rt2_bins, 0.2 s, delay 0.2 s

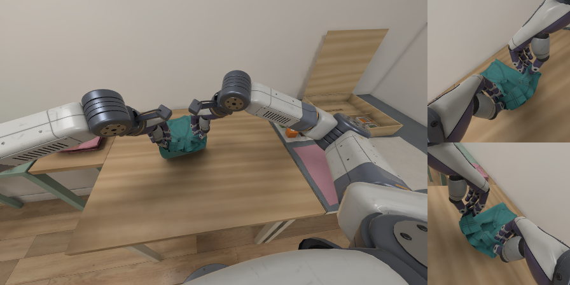R 506 -98 128, -8 14 -99, 93 36 -2, 2, tips 17 42 122, 21 59 125, 4 59 125, -12 53 122, -28 55 109. L 505 17 128, -7 -15 -99, -95 32 2, 0, tips 16 -42 122, 21 -58 125, 5 -57 124, -13 -53 122, -28 -56 109. Base. Head -18 46. Camera 127 -25 494, 66 -22 -72, -31 -95 0

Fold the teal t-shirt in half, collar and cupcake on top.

0 144 128 134 127 132 128 255 128 128 128 128 128 128 128 128 128 128 128 128 128 128 128 144 129 134 127 131 128 255 128 128 128 128 128 128 128 128 128 128 128 128 128 128 128 128 128 128 128 128
